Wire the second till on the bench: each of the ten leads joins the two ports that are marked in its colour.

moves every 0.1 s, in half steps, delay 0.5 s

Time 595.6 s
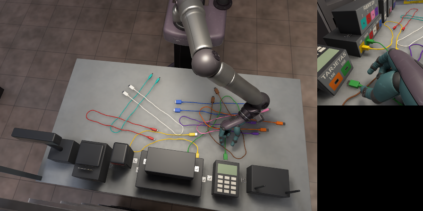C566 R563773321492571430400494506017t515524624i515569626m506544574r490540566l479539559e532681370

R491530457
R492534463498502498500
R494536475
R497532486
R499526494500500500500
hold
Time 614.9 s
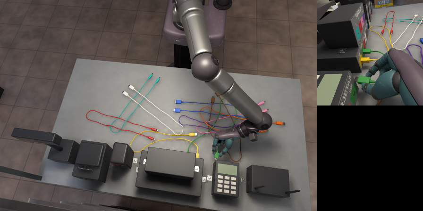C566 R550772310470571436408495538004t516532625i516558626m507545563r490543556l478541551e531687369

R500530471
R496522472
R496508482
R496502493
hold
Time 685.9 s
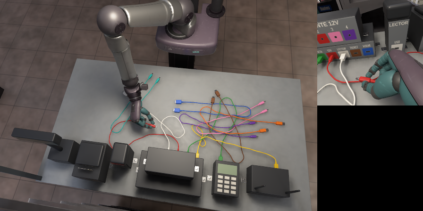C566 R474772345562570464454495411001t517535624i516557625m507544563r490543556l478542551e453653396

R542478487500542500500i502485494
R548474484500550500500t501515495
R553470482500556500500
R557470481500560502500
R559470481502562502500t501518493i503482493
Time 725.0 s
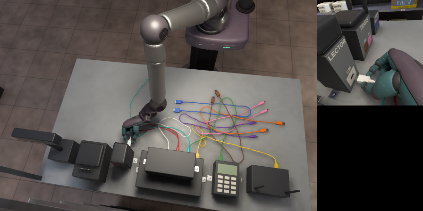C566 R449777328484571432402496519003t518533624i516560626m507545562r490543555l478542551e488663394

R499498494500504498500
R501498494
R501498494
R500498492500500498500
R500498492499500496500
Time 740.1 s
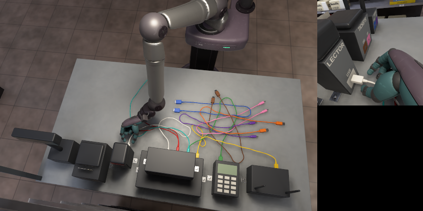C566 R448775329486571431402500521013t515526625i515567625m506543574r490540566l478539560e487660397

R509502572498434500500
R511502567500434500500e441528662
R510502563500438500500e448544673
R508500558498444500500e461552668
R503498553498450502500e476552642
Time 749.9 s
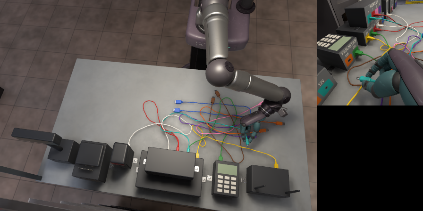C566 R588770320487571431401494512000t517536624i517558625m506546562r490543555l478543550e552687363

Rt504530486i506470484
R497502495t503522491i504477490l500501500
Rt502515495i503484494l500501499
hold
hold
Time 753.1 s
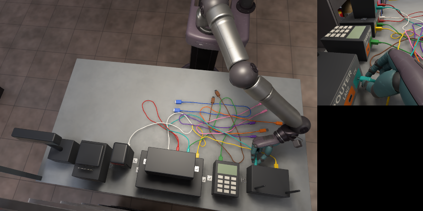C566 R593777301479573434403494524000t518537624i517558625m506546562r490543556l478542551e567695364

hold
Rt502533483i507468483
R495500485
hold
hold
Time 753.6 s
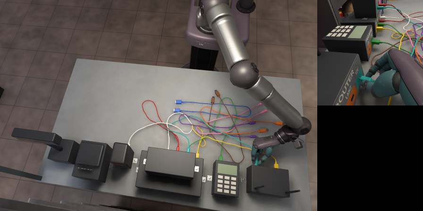C566 R593777300479573435403494524000t518537624i516557625m506546562r490543556l478542551e567695365

hold
R498498492
R498498490
hold
R498498490
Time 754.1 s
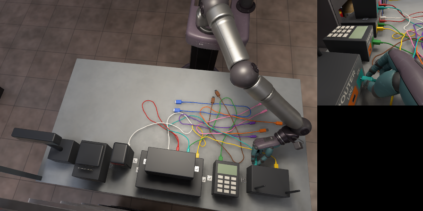C566 R593777299479573434403494525000t514539623i516559626m506546562r490543556l478542551e567695364

Rt507530485
hold
hold
R499498494
R498498498
R498498502t508530485
R499498504
R499498504
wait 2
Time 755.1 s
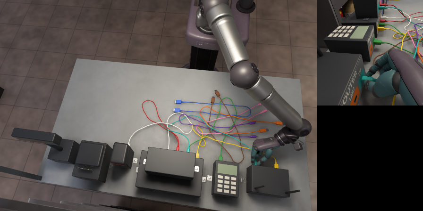C566 R593777299479573434403494525000t514539623i516559626m506546562r490543556l478542551e567695365

Rt505524489i505473487
Rt502508497i502490497
Rt500499500i500501500
Rt500497500i499503500
Rt500495500i499505500
Rt500492500i499505499m500501503r500498503l501498502
Ri499503499m500499505r500499503l501498505
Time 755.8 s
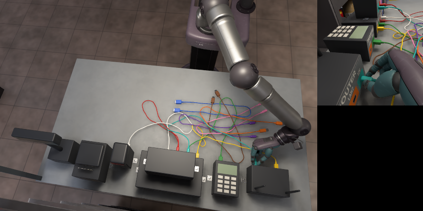C566 R593777299479572434403495524000t516538624i516559626m506546562r490543556l478542551e567695364

Rt500496501i500500499m500498508r500498506l501499504
R499496506i500499500m500499504r500499504l500500503
R502484518m500499506l500500502
R503468532m500499504r500500502
R507458552r500500502l500500502
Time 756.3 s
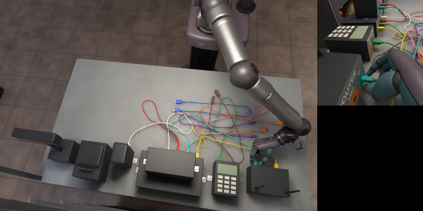C566 R593777299480572434403495524010t515530624i515566625m506546565r490542558l478540553e567695364

R508456564m500500502
R510462563r500500502l501500502
R507470552
R503482534
Rr500499501
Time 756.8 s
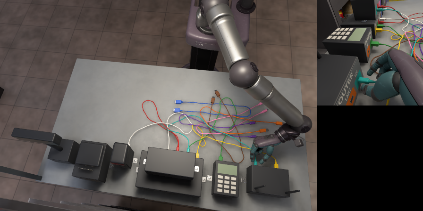C566 R593773303480572434403495524010t515529625i515565625m507543573r490541563l478540557e565691364

hold
hold
B500499500
B497492500
B491479500
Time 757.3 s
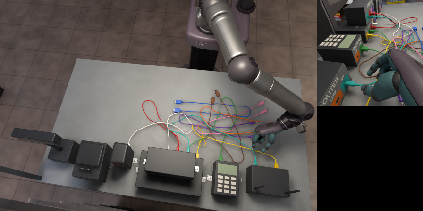C566 R595767313480572434403495524010t515529625i515565625m507543574r490541565l479539559e563685364

B484465500
B479455500
B476450501
B477451501
B480456500
B484465500
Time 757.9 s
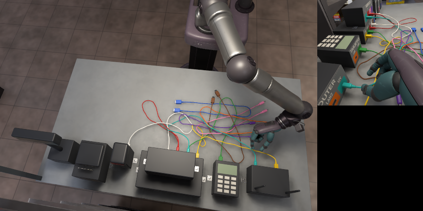C566 R590768316479572434403494524010t515529625i515565625m507543574r490540566l479539559e555685369

B490478500
hold
hold
hold
hold
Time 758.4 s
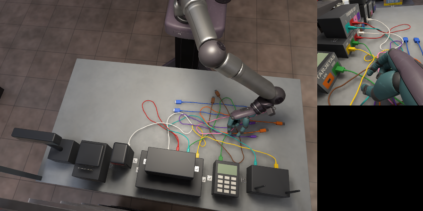C566 R566767333480572434403495524010t515529625i515565625m507543574r490540566l479539559e534685385

hold
hold
hold
hold
R490498512502488500500t500506500i500495500
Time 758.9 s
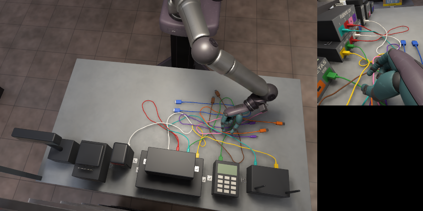C566 R564768334480572434403494524010t515529625i515565625m507543574r490540566l479539559e532685386

R483500524502476500500
R471500537504462499500t500506500i501495500
R463502547505452497500t500505500i501495500
R459502554508442498500t500504499i500496499
R455502557510438498500t501515495i502486495m500500498r500501498l500500499
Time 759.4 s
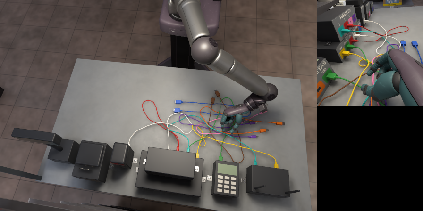C566 R563767335480572434403495524010t515529625i515565625m507543574r490540566l479539559e531685386

R453502559510436498500t500506498i500495498m499500500r499500500l500499500
R453502557510436500500t501513495i502488496m500500498r500500498l500500499
R453500557508434500500t501504499i501496499m500500497r500500497l501500497e414446529
R455500557509434502500t500499500i500501500e415448533
R453500557509434502500t500497501i500503501m500500502r500500502l500500502
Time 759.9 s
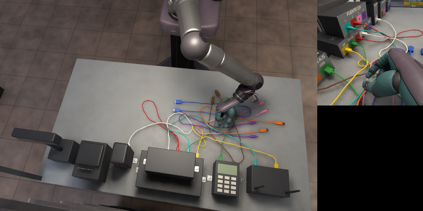C566 R558768343502575434400495492000t515538624i516556625m507543574r490540566l479539559e517673387

R455500557509436502500t500500499i500501500m500500501r500500501l500500501
R457504554507436503500t500504499i500496499r500501500
R459506554507436505500t502513495i502487495m500500497r500500497l500500498
R460508550507438505500t502520492i503481491m500500497r500500497l500500498
R465506546505444505500t501512495i502488495m500500497r500500497l501501498
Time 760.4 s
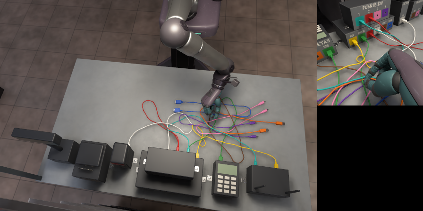C566 R549769355531579447416497446000t515541623i517554624m506543570r490540562l479539556e499661393

R472506539505454503500t500502499i499498499m500500497r500500497l501501498
R478504529503466503500t500497500i498502500m500500497r500500497l501501498
R485502517502480502500i500502501m500500497r500501498l500500498
Rm500501499l500500499
Rt501504499i501497499m500500501r499501501l500500501
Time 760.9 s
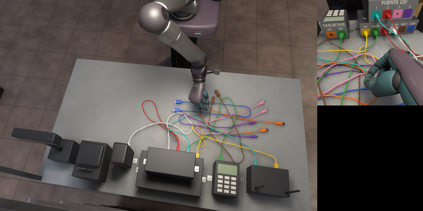C566 R541770366548583471450499414000t515543622i518552624m506543569r490540562l479539556e483653402

Rt502515494i502486493l500500501
Rt503524489i504478488m500500499r499501500l500501500
Rt502519491i503483491m500500497r500501497l500501498
Rt502509496i502492496
Rt501500500i500501500m500500497l500501498
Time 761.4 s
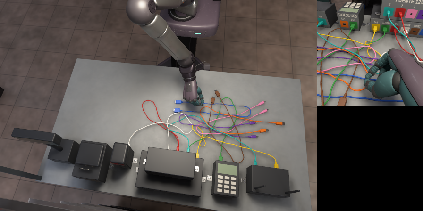C566 R537771371551584482467500406000t515540623i517555625m507544566r491541559l479540553e477652406

R502500502t500495501i498504501m500501498r500501498l500501498
R504500501m500501501r500501500l501500500
Rm500500503r500500502l501499502
Rt502511496i502489496m500499504r500499503l501498503
Rt503524489i504477488
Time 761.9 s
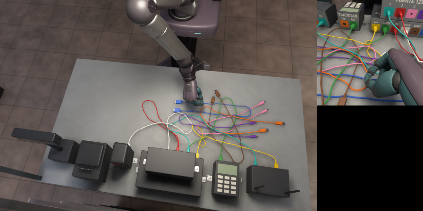C566 R537771371551584482467500406000t515544621i518553624m507544564r490542557l478541552e477652406

Rt504528486i505474485m500500499r500500499l500500499
Rt503519491i503482491m500500497r500501497
R502502500t503509496i502491496l500501498
R513516495t502501499i501499500m500500497r500501498l500501498
R527532492t501494501i500506502m500500497r499501498l500501498
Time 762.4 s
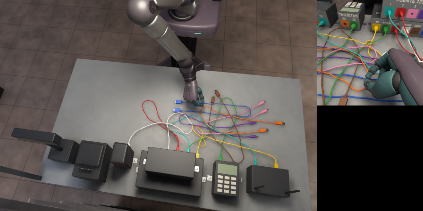C566 R538771371551584482467500406000t515543621i517553624m507544566r490542559l479541554e478652406

R532548489m500501500r499500500l500500499
R529554492500498500500t501497501i500503501m500500503r500499502l501499502
R519550494t502512495i502486494m500500505r500499504l501499503
R506540501t504525488i505473486m500500503r500500502
R485524505t504527486i505473484m500501500r500501500l500501500
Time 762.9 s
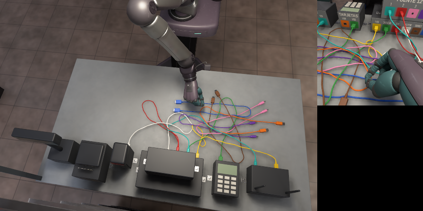C566 R539773371551584482467500406000t514543621i518554624m507544563r490543556l478542551e479655403

R463510508t503520490i504481489m500500497r500501497l500501498
R437500512t503511495i503489495m500500497
R421498515t503502499i502497500m500500497l500501498e432494543
R406498518t503506497i502491497m500501497r500501498l500501498e422492556
R400498520t504518491i503479489m500501499r500500499l500500499
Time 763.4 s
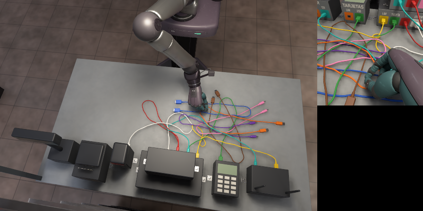C566 R544783369552584483468500405000t514544620i517552623m507544566r490542558l478541553e481666397

R396498521t504524487i504474484l500499500
R396500521t505524488i505474485m500500501r500500501
R396500521
R396500522
R398500530
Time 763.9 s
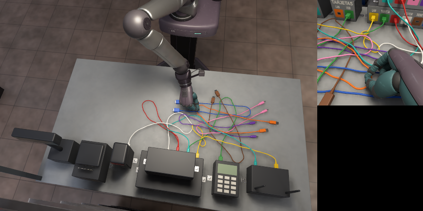C566 R529784371552584483468500405000t514544620i518553624m507545562r490543555l478543550e467664406

R402500540t506522489
R409500551t506521490i505475486
R412500558i505475487
R416500563t506520491i504476488
R416500563t506518492i504477488
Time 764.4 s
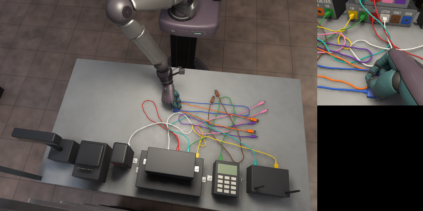C566 R507784375552584483468500405000t512547620i517553623m507545562r490543556l478542550e452661423

R413500560t503490504i499503501m500499503r500499502l501499502
R410500556t503489504m499498512r500497510l501497509
R407502553t502489504i499502501
R407502551t501490503i499503501
R407502551t501499501i500499500m500501502
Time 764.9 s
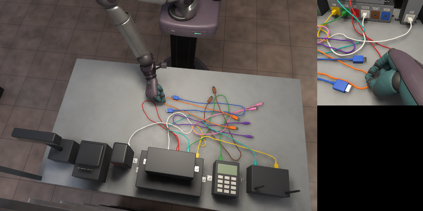C566 R487784386552584483468500405000t512547620i517553624m507545562r490543556l478542550e441660443

R406502549500500500500t500505499i500494498m500500497r500500498l501501498
R406502549t500507498i501492497r500500497
R404502547t500505498i501493497m500500497l501501497
R402502546t501503499i501496498m500500497r500500497l501500498
R401502542t500501500i500497499m500500497r500500497l500500498
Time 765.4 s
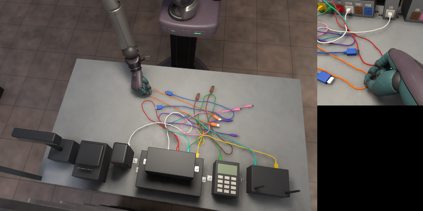C566 R468784397552584482468500405000t516543623i517553624m506543574r490540566l478539559e438658457

R400502540m500500497l500500498e495512503
R399502536i500496499m500500497r500501498e491518506
R397502537i500497499l500501498
R397502537t500499500i500498499l500501499
R397502537t500498501i500499500m500500501l500501500
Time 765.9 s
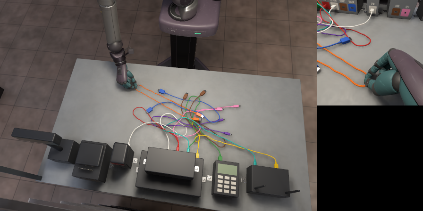C566 R448784406552584482468500405000t516544623i517554624m506544570r490540562l479540556e438657459

R395502537m500500502r500500501l500500502
R395502537i499500500m500500503r500500502e484540510
R394502539t499496501r500500502l501499502e483544516
R394502541m500500502r500500502l501499502
R394502541m500500502
